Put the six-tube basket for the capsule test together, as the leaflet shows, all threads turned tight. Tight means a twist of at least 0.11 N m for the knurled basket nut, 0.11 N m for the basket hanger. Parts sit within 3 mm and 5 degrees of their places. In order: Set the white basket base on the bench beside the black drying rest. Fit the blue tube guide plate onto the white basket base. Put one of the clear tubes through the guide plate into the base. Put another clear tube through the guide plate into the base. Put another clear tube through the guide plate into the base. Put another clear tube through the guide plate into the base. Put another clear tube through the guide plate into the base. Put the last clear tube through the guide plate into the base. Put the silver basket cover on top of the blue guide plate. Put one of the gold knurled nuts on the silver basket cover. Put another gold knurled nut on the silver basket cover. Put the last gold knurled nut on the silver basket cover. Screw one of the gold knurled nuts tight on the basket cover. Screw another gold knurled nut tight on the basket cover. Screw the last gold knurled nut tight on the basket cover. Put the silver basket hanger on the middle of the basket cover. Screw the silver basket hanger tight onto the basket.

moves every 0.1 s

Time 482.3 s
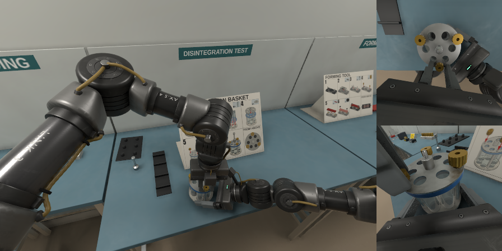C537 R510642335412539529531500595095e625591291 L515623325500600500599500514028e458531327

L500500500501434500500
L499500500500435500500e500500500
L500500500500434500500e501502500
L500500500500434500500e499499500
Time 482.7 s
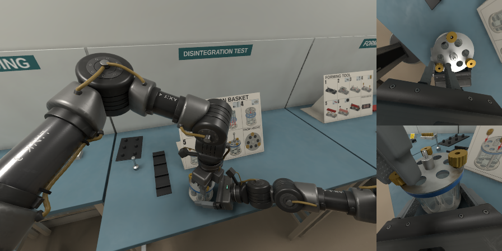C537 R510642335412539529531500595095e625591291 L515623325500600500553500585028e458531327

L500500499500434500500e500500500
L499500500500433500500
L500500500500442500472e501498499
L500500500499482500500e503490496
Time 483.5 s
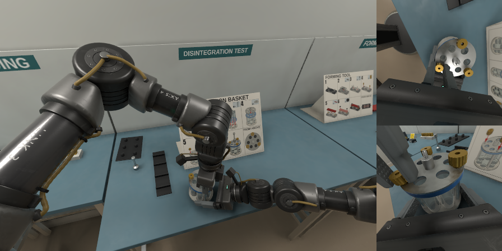C537 R510642335413539529531500595095e625591291 L515623325500600500539500592019e460527325

L500500499500560500500e506485493
L499500499500561500500
L499499499500561500500
L499499499500560500500
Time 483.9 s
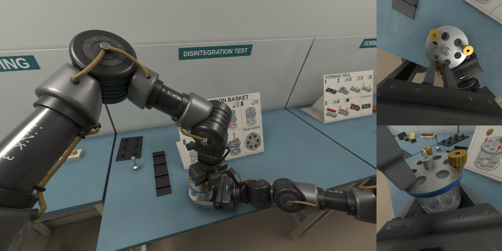C537 R510642335413539529531500595095e624591291 L515623325500600500590500544019e461521323

L499500499500560500500e507486492
L499500499500560500500
L499500499500557500500
L499500500500538500500
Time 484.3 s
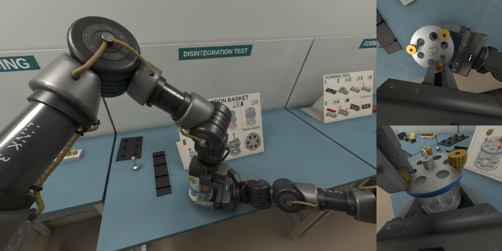C537 R510642335413539529531500595095e624591291 L515623325500600500591500460019e464517320

hold
L499499500500503500500
hold
hold
L499500499500514500500
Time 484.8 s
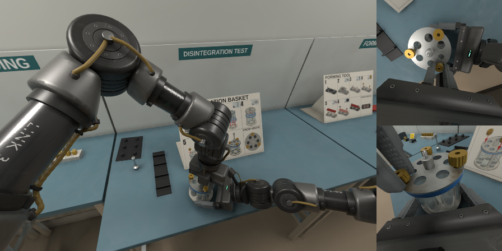C537 R510642335413539529531500595095e624591291 L515623325500600500588500453019e464516320

L499500499500529500500e500500500
L499500500500537500500
L499499500500538500500
L499499500500539500500e500500500
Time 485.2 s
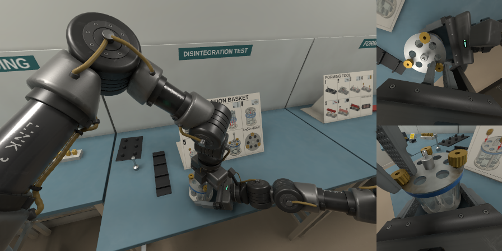C537 R510642335413539529531500595095e624591291 L515623325500600500566500425019e465515319

L499500500500539500500e498503502
L499500500500539500500
L499500500500538500500
L499500500500538500500e499501501
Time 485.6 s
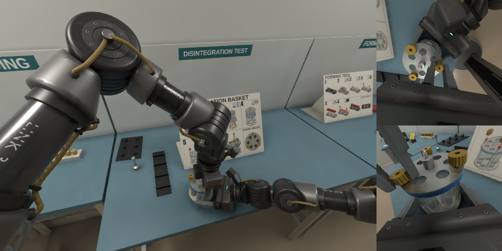C537 R510642335413539529531500595095e625591291 L515623325500600500519500402019e465515319

L499500500500538500500
L499499500500539500500
L500499500500539500500e501499499
L500499500500538500500e499504502
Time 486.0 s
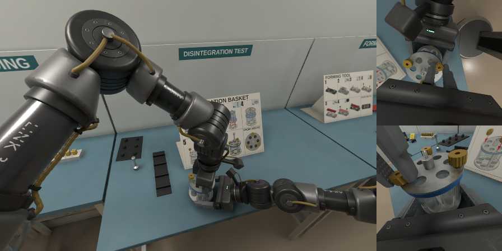C537 R510642335413539529531500595095e625591291 L515623325500600500462500407018e465515319

L500499499500537500500
L500499499500529500500
L500500500500488500500e500500500
hold
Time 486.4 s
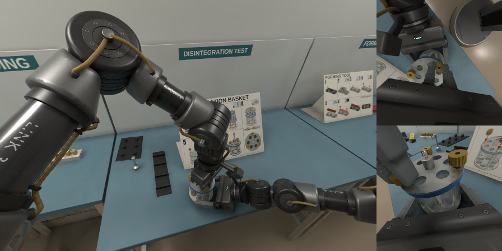C537 R510642335413539529532500595095e625591291 L515623325500600500433500426018e465515319

hold
hold
hold
L499500500500506500500
